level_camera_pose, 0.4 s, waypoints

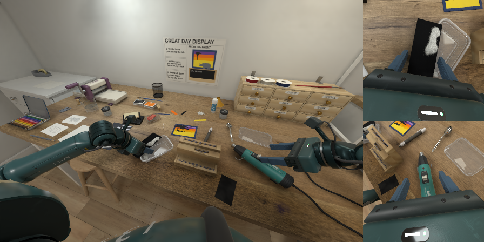R 310 350 267, -46 70 55, 76 0 65, 75. L -167 423 354, 31 83 45, 83 0 -56, 76. Base. Camera 447, 0 61 79, 100 0 0
R577588317454570555576500565075 L458606339531583545583500444076 B500500500

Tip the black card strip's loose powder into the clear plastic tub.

R578588317 L458606339531583546583500444073
